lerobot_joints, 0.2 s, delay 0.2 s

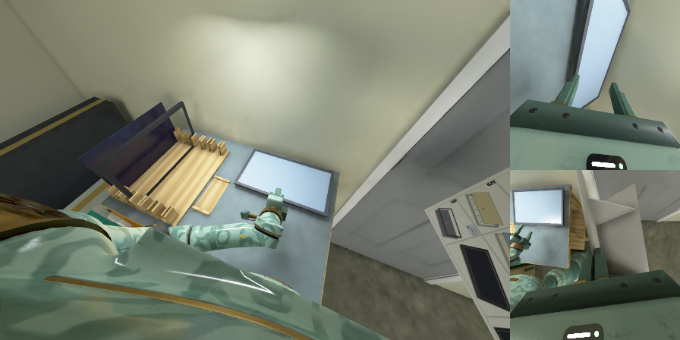R joints 50 114 -39 118 -87 81 -26, 324 -463 457, 39 19 -90, 26 -96 -9, 3. L joints 13 18 -62 104 -9 -88 10, 416 73 109, 83 7 -55, 55 5 83, 56. Torso joints 559. Base. Head 22 51. Camera 87 28 679, 58 24 -78, 37 -93 0
{"right_j1.pos": 49.5, "right_j2.pos": 114.5, "right_j3.pos": -38.9, "right_j4.pos": 118.3, "right_j5.pos": -86.7, "right_j6.pos": 80.7, "right_j7.pos": -26.1, "right_grip.pos": 3, "left_j1.pos": 13.2, "left_j2.pos": 17.6, "left_j3.pos": -62.2, "left_j4.pos": 103.7, "left_j5.pos": -8.7, "left_j6.pos": -88.1, "left_j7.pos": 10.3, "left_grip.pos": 51, "t1.pos": 559.2, "forward.pos": 0.0, "left.pos": 0.0, "turn_left.pos": 0.0, "pan.pos": 22.0, "tilt.pos": 51.1}

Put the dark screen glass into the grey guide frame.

{"right_j1.pos": 49.4, "right_j2.pos": 114.4, "right_j3.pos": -38.2, "right_j4.pos": 118.8, "right_j5.pos": -87.0, "right_j6.pos": 80.9, "right_j7.pos": -25.4, "right_grip.pos": 0, "left_j1.pos": 13.2, "left_j2.pos": 18.0, "left_j3.pos": -62.1, "left_j4.pos": 103.8, "left_j5.pos": -8.7, "left_j6.pos": -87.8, "left_j7.pos": 10.5, "left_grip.pos": 51, "t1.pos": 559.3, "forward.pos": -1.1, "left.pos": 34.7, "turn_left.pos": -0.2, "pan.pos": 22.0, "tilt.pos": 51.1}
